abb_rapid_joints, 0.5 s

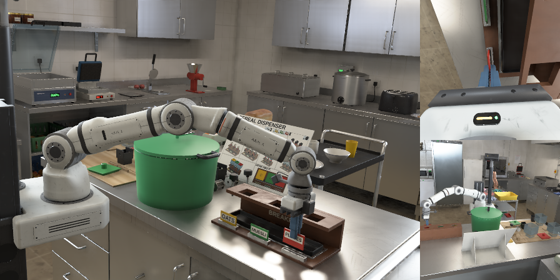R joints 51 64 45 0 70 31, 524 -577 84, 0 0 -100, 99 14 0, 3. Torso joints 589. Base. Camera -387 -1312 641, 60 76 -25, 79 -61 5
MoveAbsJ [51.1,64.4,45.3,-0.3,70.1,30.8], vmax, fine, tool0;
g_MoveTo 2.7;
Set_torso [588.9];
Set_base [0.0,0.0,0.0];

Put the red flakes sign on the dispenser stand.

MoveAbsJ [51.3,65.9,43.9,-0.3,69.7,30.6], vmax, fine, tool0;
g_MoveTo 0.0;
Set_base [0.1,0.0,0.0];
